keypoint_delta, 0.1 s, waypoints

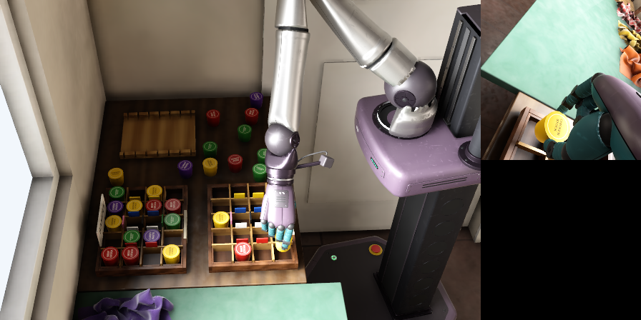R 104 1194 905, 0 100 1, -5 1 -100, 22, tips 15 22 125, 15 72 126, 6 44 67, -10 41 59, -22 41 53. Base. Camera 1287, 0 72 69, 100 0 0

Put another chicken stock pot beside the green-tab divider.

R500512500498500486500500515t501507499i501493499m500500500r501499501l500500500 B500499500
